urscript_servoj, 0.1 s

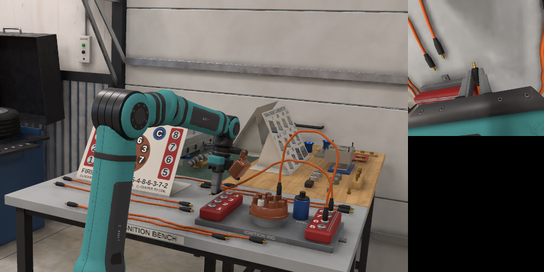R joints 4 4 101 2 83 86, 654 -35 51, -14 4 -99, 99 0 -14, 14. Base. Camera -795 -722 539, 87 45 -18, 46 -88 5
servoj([0.0715, 0.0613, 1.7671, 0.0322, 1.4564, 1.5003])
rq_move(223)
set_base([0.000, 0.000, 0.0000])

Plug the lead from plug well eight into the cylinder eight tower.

servoj([0.0405, -0.0183, 1.7536, -0.1928, 1.4769, 1.3758])
rq_move(255)
